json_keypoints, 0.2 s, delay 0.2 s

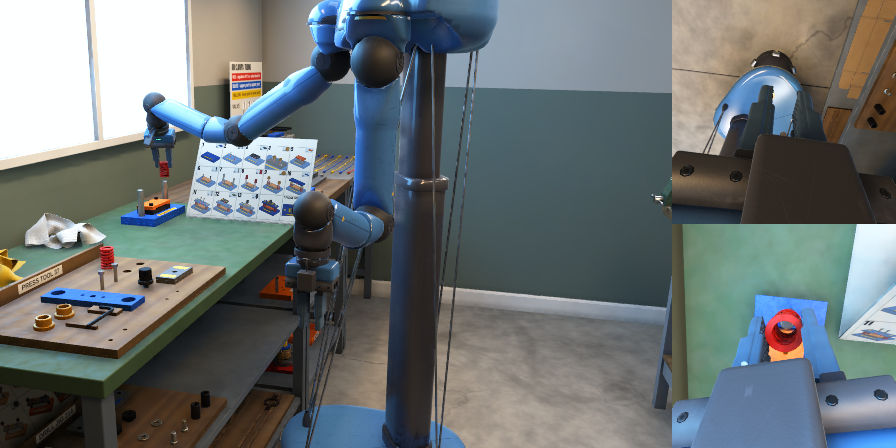R 554 -662 1026, -8 -40 -91, -98 20 0, 32. L 269 450 879, 0 1 -100, 87 -50 0, 21. Base. Camera 516 1606 1376, -24 -94 -24, -97 24 2
{"right": {"points": [564.2, -614.3, 1135.3, 580.1, -666.9, 1025.5, 528.9, -656.5, 1025.5]}, "left": {"points": [268.6, 448.9, 998.8, 286.7, 439.4, 878.8, 251.4, 459.8, 878.7]}, "base": [0.0, 0.0, 0.000]}

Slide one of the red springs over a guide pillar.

{"right": {"points": [564.4, -613.1, 1130.1, 575.6, -664.8, 1020.3, 533.8, -656.4, 1020.3]}, "left": {"points": [268.6, 449.7, 998.3, 286.7, 440.1, 878.3, 251.4, 460.5, 878.3]}}
